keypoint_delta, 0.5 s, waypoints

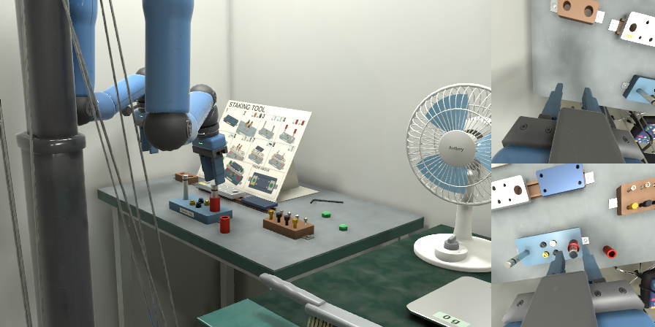R -86 392 1514, 13 99 11, 64 0 -77, 36. L -311 370 1812, 0 100 0, 65 0 -76, 40. Base. Camera 511, 0 23 97, 100 0 0

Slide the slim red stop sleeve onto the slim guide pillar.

R538508427466504490484504469 L500500500500500500500500500 B500500500
